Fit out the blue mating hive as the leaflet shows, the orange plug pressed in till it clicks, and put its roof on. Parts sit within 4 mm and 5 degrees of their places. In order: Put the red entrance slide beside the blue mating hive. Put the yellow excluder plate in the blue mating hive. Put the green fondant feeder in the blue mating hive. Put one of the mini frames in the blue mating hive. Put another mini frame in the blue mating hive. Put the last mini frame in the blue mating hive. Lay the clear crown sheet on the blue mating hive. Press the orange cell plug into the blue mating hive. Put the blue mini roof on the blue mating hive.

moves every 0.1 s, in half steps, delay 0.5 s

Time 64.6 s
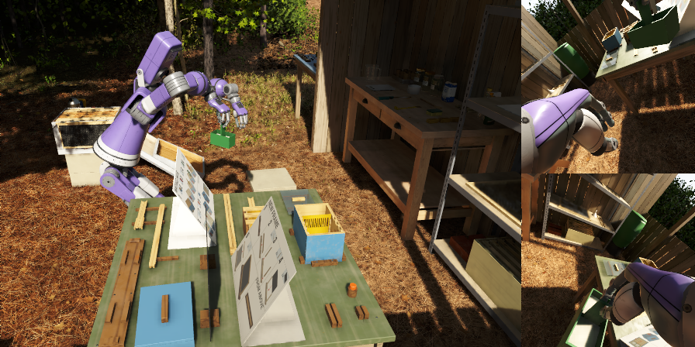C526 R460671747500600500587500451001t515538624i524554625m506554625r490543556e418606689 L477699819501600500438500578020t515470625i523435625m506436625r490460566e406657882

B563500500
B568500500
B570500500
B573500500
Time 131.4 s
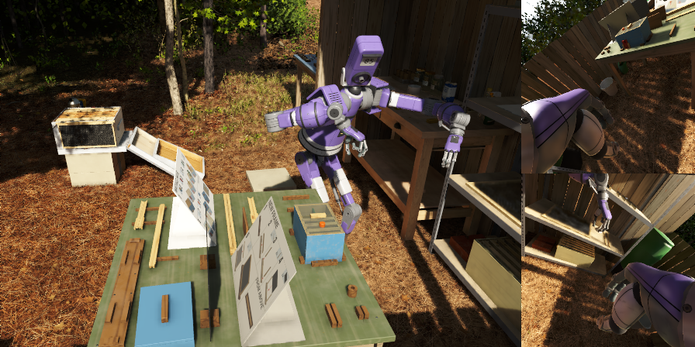C526 R613681685500600499597500478034t515523624i524571626m507571625r490540566e521654708 L726699705500600499539501592032t515477624i524430626m506430626r490460566e730657799

B440466581
B440466581
B441468578
B443469576
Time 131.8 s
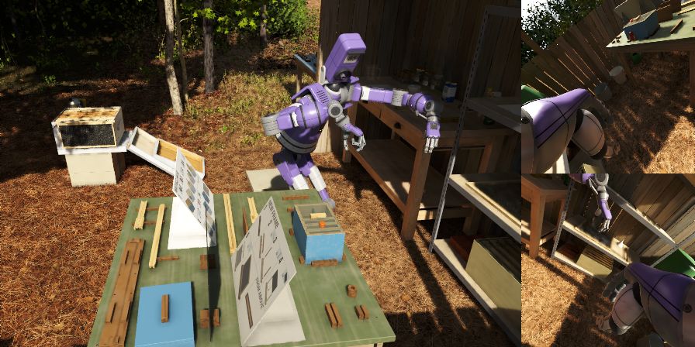C526 R612681701500600499600500503034t515523624i524571626m507571625r490540566e518654699 L717699748500600499514501599032t515477624i524430626m506430626r490460566e697657840

B445470574
B448471570
B451473566
B454475562
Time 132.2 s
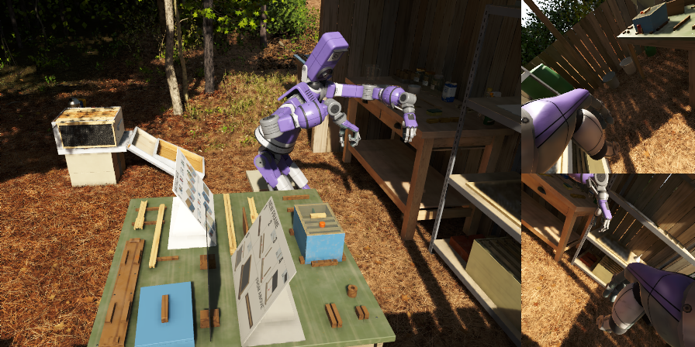C526 R609681713500600499597500526034t515523624i524571626m507571625r490540566e517654690 L700699783500600499492501600032t515477624i524430626m506430626r490460566e659657868

B455476560
B459478555
B462480551
B464482547
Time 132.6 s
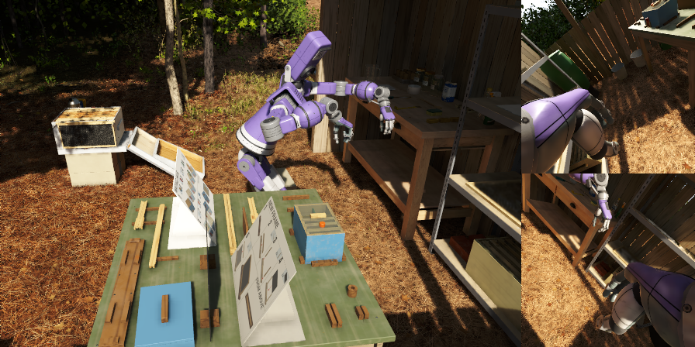C526 R603681723500600499589500545034t515523624i524571626m507571625r490540566e518654682 L678699811500600500472501596032t515477624i524430626m506430626r490460566e621657885

B467484543
B471485538
B474487534
B477489530
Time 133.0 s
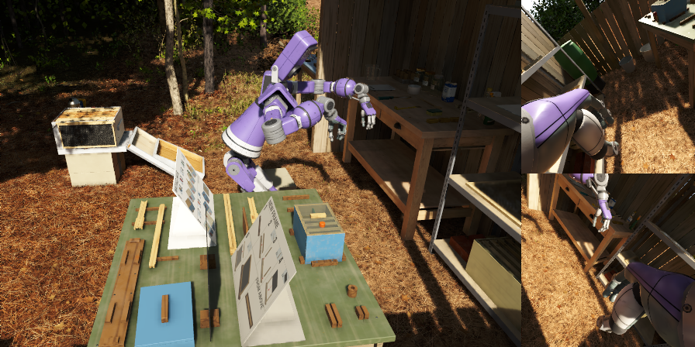C526 R597681731501600499581500559034t515523624i524571626m507571625r490540566e520654676 L657699829500600500456501590032t515477624i524430626m506430626r490460566e589657894

B481491525
B485492521
B488494516
B492496510
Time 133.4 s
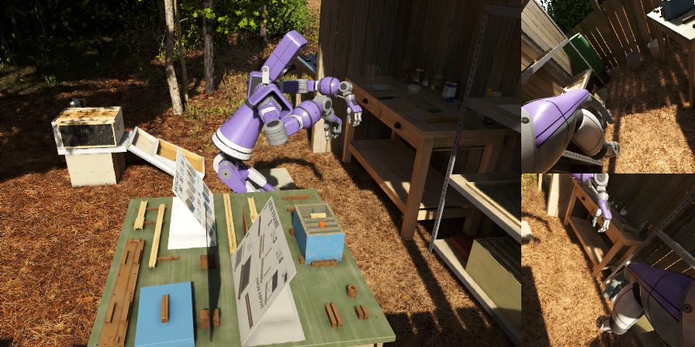C526 R593681735501600499574500568034t515523624i524571626m507571625r490540566e522654672 L641699840500600500446500584032t515477624i524430626m506430626r490460566e565657896

B495498505
B497499502
B494500500
B486500500
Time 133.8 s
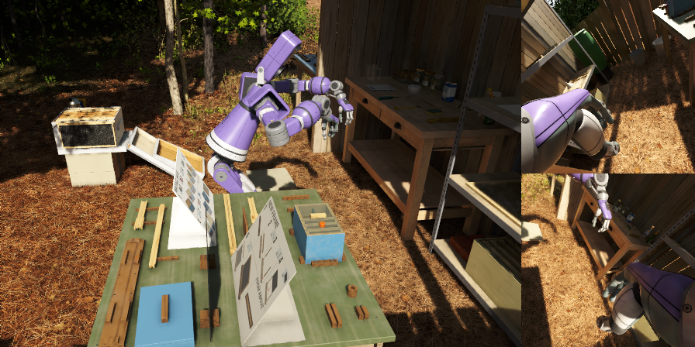C526 R590681738501600500569500572034t515523624i524571626m507571625r490540566e523654670 L631699845500600500441500581032t515477624i524430626m506430626r490460566e553657896

B478500500
B469500500
B462500500
B456500501
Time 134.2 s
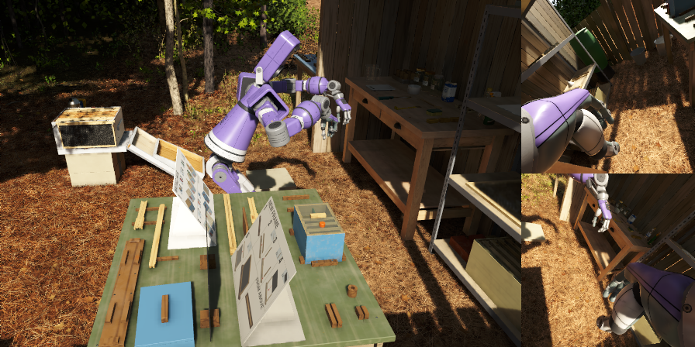C526 R589682738501600500568500573034t515523624i524571626m507571625r490540566e522654670 L629699846500600500440500580032t515477624i524430626m506430626r490460566e550657896

B450500501
B445500500
B439500500
B436500500
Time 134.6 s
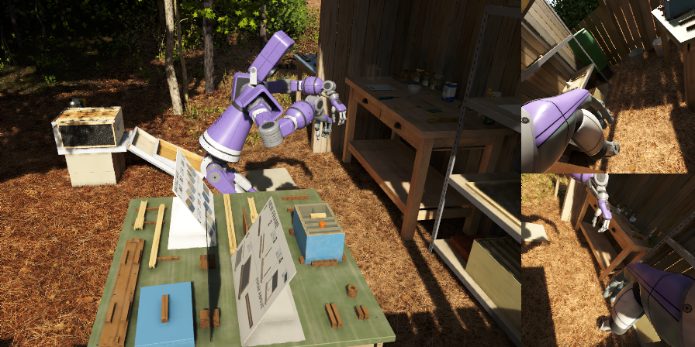C526 R578682736500600500568500573034t515523624i524571626m507571625r490540566e511654668 L618699844500600500440500580032t515477624i524430626m506430626r490460566e538657894

B432500500
B429500500
B426500500
B424500500
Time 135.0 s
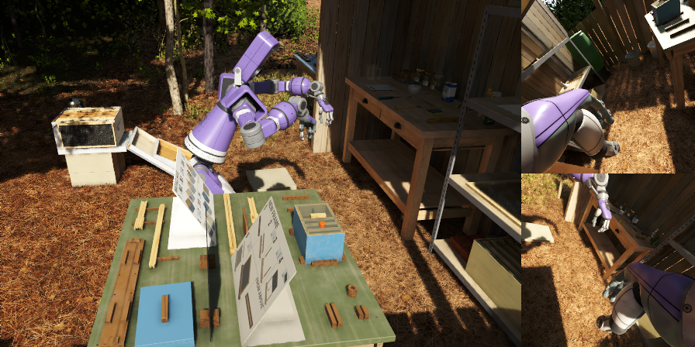C526 R555682732501600500568500573034t515523624i524571626m507571625r490540566e489654664 L596699840500600500440500580032t515477624i524430626m506430626r490460566e516657890

B424500500
B425500501
B426500501
B428500500
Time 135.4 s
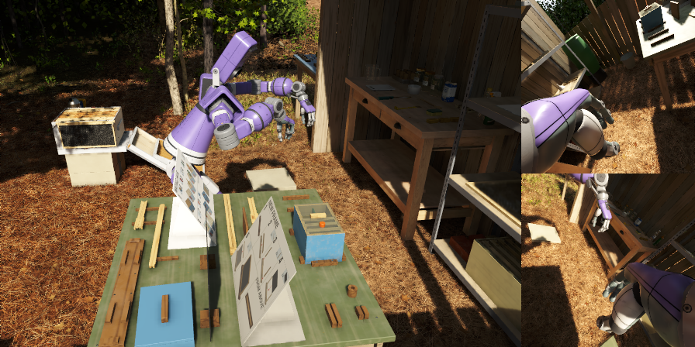C526 R527682727501600500568500573034t515523624i524571626m507571625r490540566e460654659 L567699835500600500440500580032t515477624i524430626m506430626r490460566e487657886

B431500500
B434500500
B438500500
B442500500
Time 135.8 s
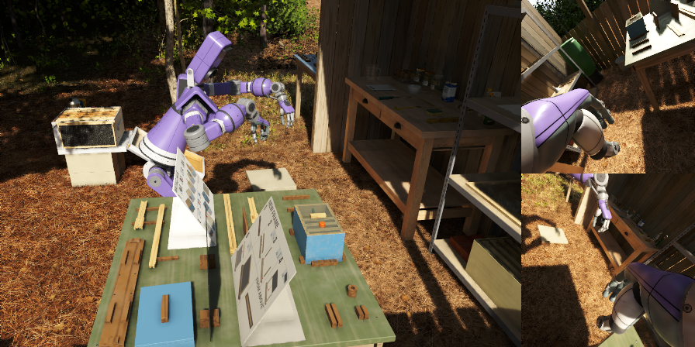C526 R496682722501600500568500573034t515523624i524571626m507571625r490540566e429654654 L536699830500600500440500580032t515477624i524430626m506430626r490460566e456657880

B448500500
B453500501
B460500500
B467500500
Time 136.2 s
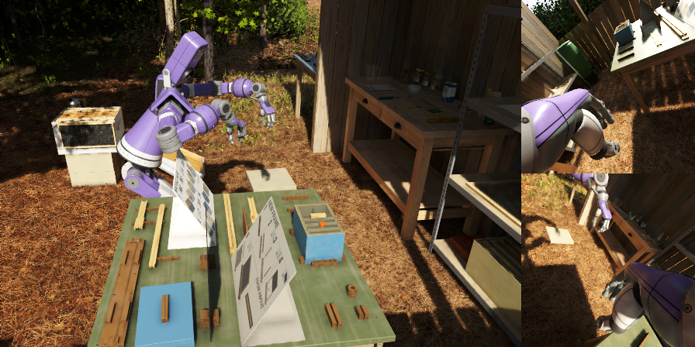C526 R468681717501600500568500573034t515523624i524571626m507571625r490540566e402654649 L508699825500600500440500580032t515477624i524430626m506430626r490460566e429657876

B474500500
B482500500
B490500500
B496500502
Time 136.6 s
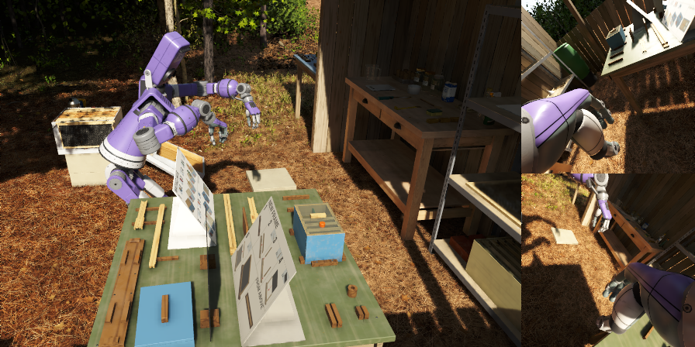C526 R449681714501600500568500573034t515523624i524571626m507571625r490540566e383654646 L489699822500600500440500580032t515477624i524430626m506430626r490460566e409657872

B495499507
B490498514
B483497522
B476497531
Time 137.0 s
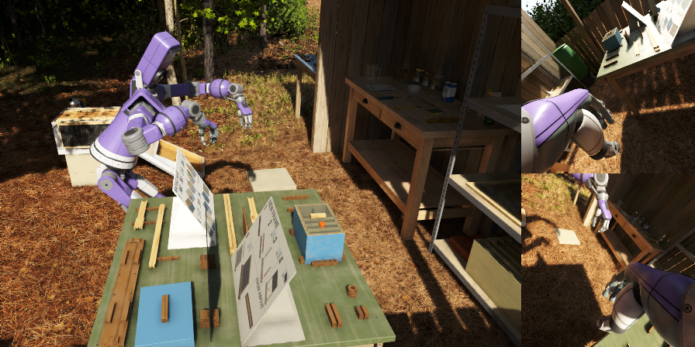C526 R440681713501600500568500573034t515523624i524571626m507571625r490540566e375654644 L480698820500600500440500580032t515477624i524430626m506430626r490460566e401657871

B470496539
B465494547
B461493553
B456492559
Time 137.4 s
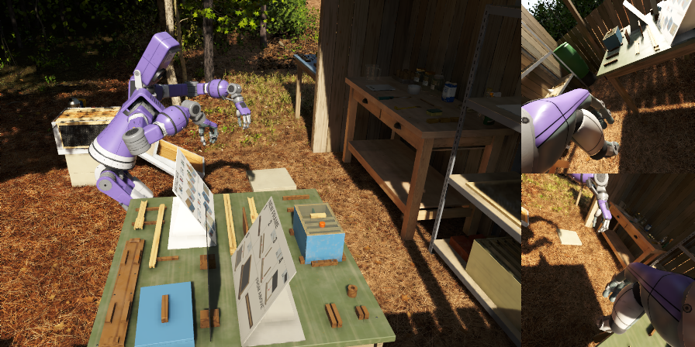C526 R440682715500600500566500576034t515523624i524571626m507571625r490540566e376654644 L476699824500600500437500578032t515477624i524430626m506430626r490460566e394657872

B451491565
B447489572
B445489575
B442488579
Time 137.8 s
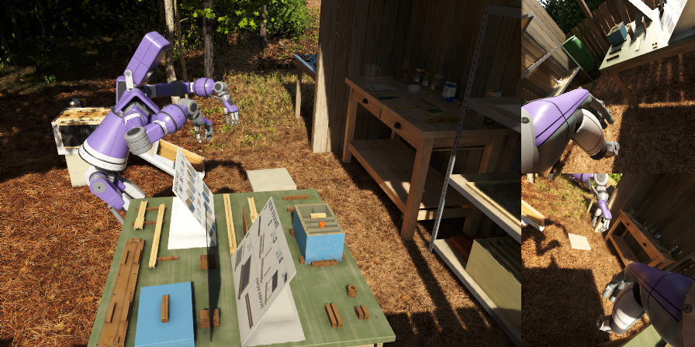C526 R432681724501600500555500583034t515523624i524571626m507571625r490540566e378654646 L454699837500600500428500569032t515477624i524430626m506430626r490460566e367657873

B439487582
B438487584
B437487586
B435486588
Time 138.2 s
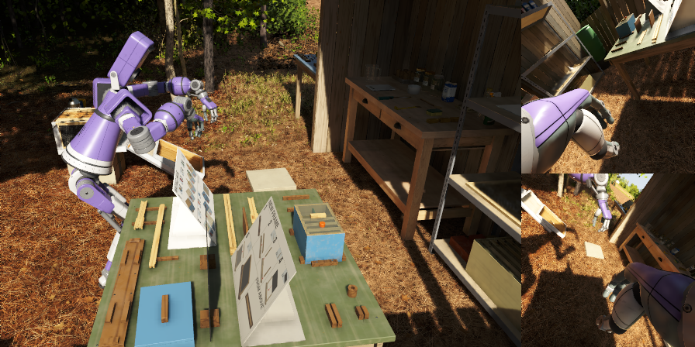C526 R418681735501600500538500593034t515523624i524571626m507571625r490540566e381654648 L417699850500600500415500553032t515477624i524430626m506430626r490460566e325657869

B435486589
B436486587
B437487586
B438487584
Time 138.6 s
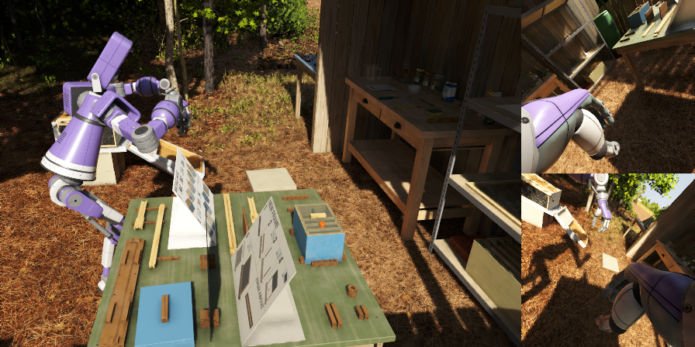C526 R400681745501600500514500599034t515523624i524571626m507571625r490540566e384654651 L371699856501600500405501532032t515477624i524430626m506430626r490460566e277657852

B441488580
B443488577
B447489572
B451491567
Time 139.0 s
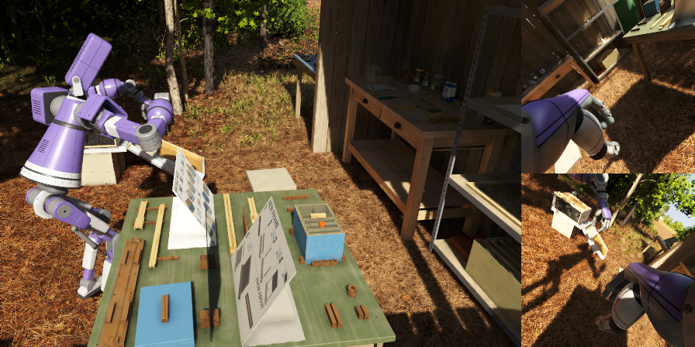C526 R378681750501600500489500599034t515523624i524571626m507571625r490540566e387654655 L323699851500600500400501507032t515477624i524430626m506430626r490460566e233657823

B456492560
B460493554
B465494547
B471495539
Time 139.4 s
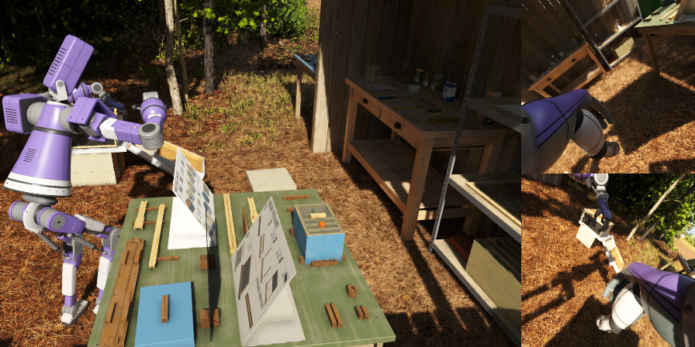C526 R359681750501600500467500595034t515523624i524571626m507571625r490540566e388654659 L282699836501600500401501485032t515477624i524430626m506430626r490460566e201657789

B476496532
B483497524
B488499516
B494500507
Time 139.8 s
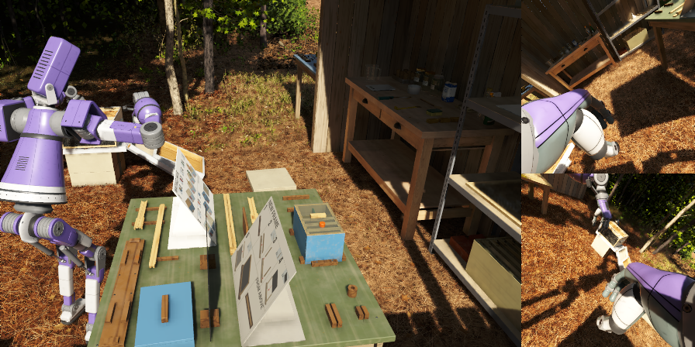C526 R345681747501600501453500588034t515523624i524571626m507571625r490540566e389654662 L256699819501600500405501469032t515477624i524430626m506430626r490460566e183657761

B497499498
B494495489
B488491479
B481487469
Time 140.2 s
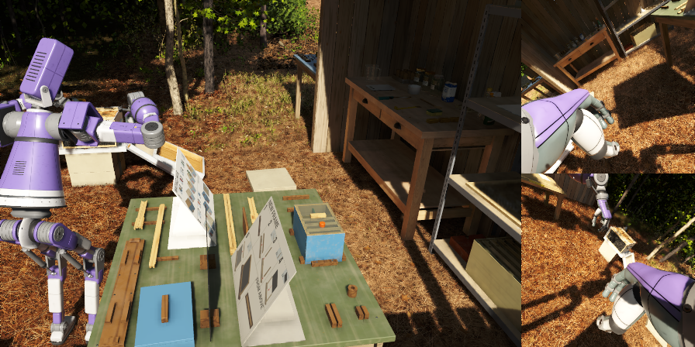C526 R339681745501600501446500584034t515523624i524571626m507571625r490540566e389654664 L245699811500600500407500462032t515477624i524430626m506430626r490460566e176657747

B475483459
B470479450
B465476442
B461474435
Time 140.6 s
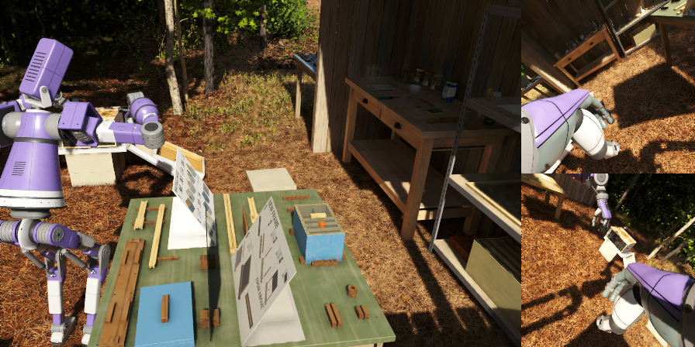C526 R342682741501600500449500586034t515523624i524571626m507571625r490540566e390654658 L250699809500600500406500465032t515477624i524430626m506430626r490460566e180657746

B457472429
B454471424
B451469419
B450469418
